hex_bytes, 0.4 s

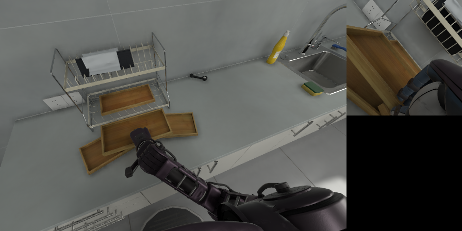R -134 521 275, -10 95 31, -53 -31 79, 2, tips 13 29 104, 18 44 106, 3 42 104, -10 40 102, -23 40 92. Base. Head -16 52. Camera 1438, 0 79 61, 100 0 0

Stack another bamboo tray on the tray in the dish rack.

7AF9A98B4800800800FFF800800800800800800800800800800800800800800800800800800800800
